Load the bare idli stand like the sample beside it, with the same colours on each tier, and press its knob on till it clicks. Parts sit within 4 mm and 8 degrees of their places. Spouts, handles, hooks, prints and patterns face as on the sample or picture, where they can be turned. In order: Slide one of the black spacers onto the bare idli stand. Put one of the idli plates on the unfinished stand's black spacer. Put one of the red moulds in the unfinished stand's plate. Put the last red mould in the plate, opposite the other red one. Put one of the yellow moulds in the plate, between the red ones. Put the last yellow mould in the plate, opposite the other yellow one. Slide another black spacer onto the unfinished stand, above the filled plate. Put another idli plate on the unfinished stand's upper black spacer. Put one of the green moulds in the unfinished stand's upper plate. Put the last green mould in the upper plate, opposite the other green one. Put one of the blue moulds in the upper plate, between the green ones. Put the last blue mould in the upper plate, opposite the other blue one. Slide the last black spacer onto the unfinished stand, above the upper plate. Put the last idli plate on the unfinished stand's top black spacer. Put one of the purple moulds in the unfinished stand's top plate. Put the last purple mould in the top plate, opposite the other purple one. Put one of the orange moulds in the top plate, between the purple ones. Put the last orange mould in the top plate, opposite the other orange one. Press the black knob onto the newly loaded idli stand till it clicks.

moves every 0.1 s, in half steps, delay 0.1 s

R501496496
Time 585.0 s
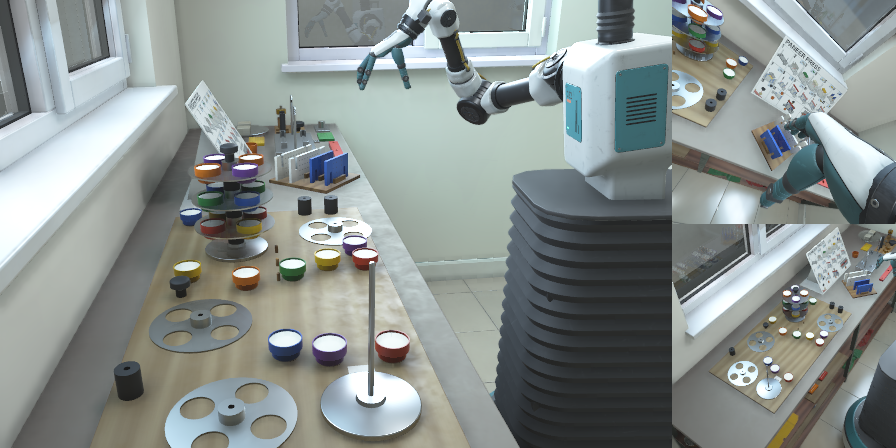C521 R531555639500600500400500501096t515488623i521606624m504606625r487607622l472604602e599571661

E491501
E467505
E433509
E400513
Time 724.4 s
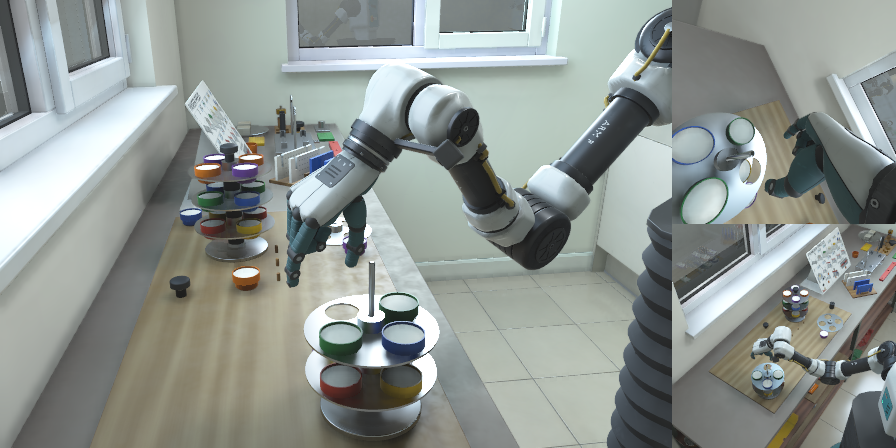C521 R496578413489598515419500441048t515504625i515590626m506544574r490541566l478539559e570582452

B493476500
B491471501
B490466501
B489463500
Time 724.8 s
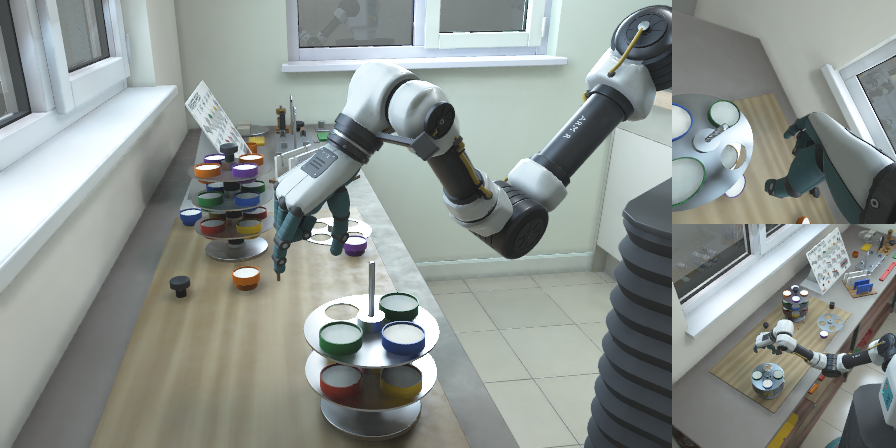C521 R491578423489598515419500441048t515504625i515590626m506544574r490541566l478539559e566582462

B488459500
B487456500
B487454501
B486453500
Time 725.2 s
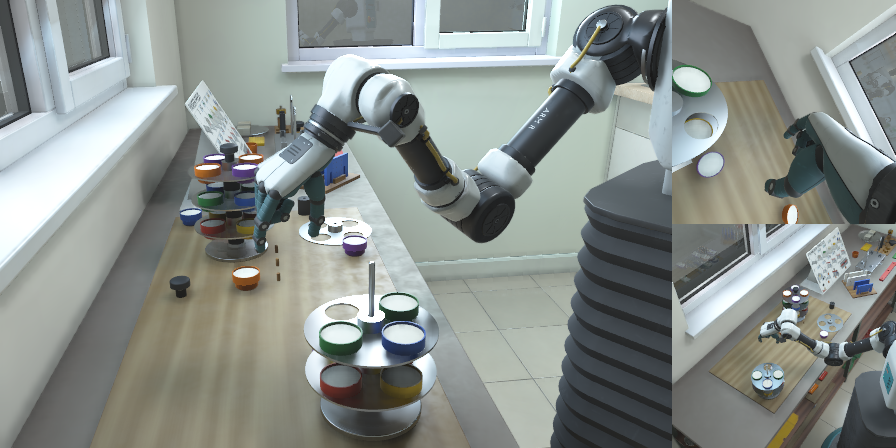C521 R482578440489598515419500441048t515504625i515590626m506544574r490541566l478539559e557582477

B486451500
B486452500
B486454501
B487456501
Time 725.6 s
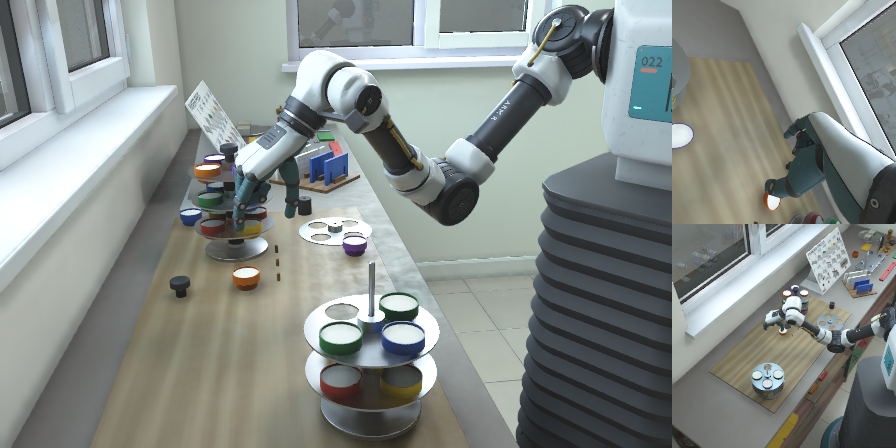C521 R472578459489598515419500441048t515504625i515590626m506544574r490541566l478539559e548582496

B488458500
B489461500
B490466500
B491470501
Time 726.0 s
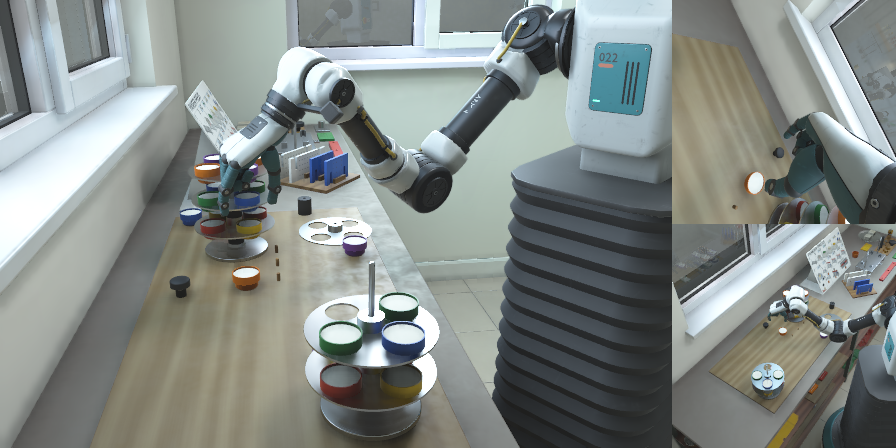C521 R464578475489598515419500441048t515504625i515590626m506544574r490541566l478539559e539582513

B493476500
B494481500
B496487500
B498493501
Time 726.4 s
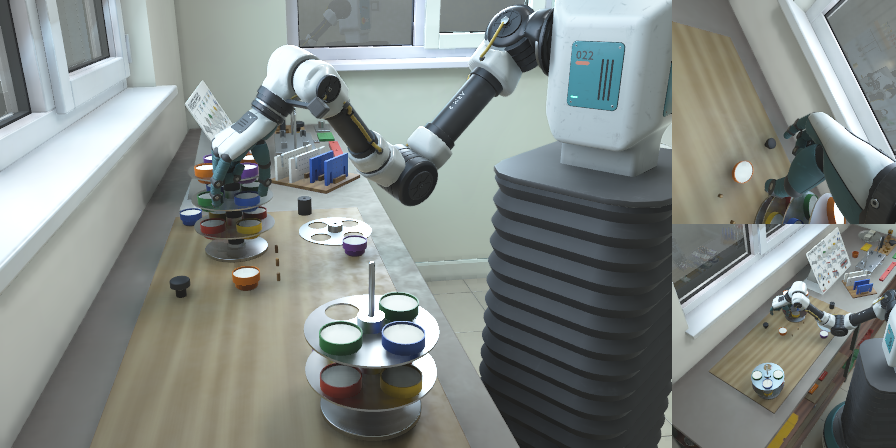C521 R459578484489598515419500441048t515504625i515590626m506544574r490541566l478539559e534582523

hold
hold
hold
hold
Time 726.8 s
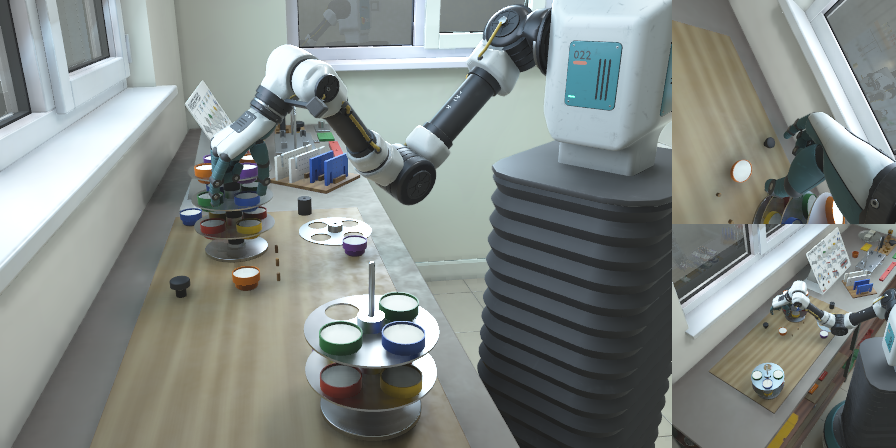C521 R459578484489598515419500441048t515504625i515590626m506544574r490541566l478539559e533582524

hold
R490490516496506499500
R475482530495514497500
R456472554489526494500
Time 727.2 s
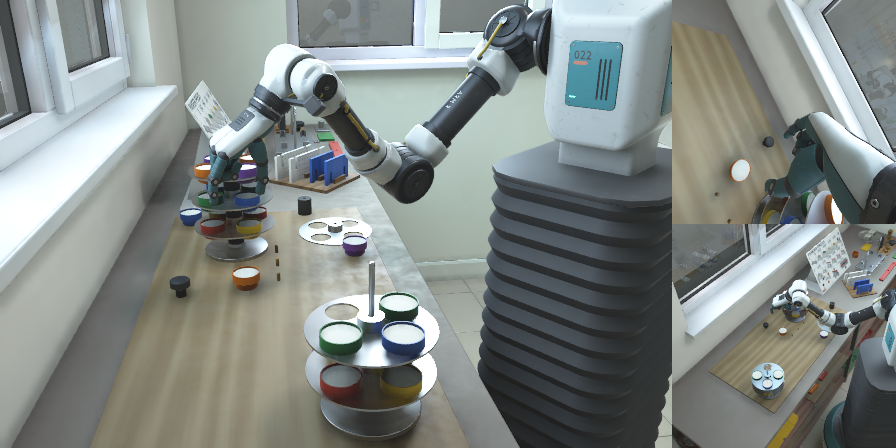C521 R457577486490598514418500443048t515504625i515590626m506544574r490541566l478539559e532581526

R442464572485534493500
R430460590483542492500
R424458598481544492500
R423460602479546494500
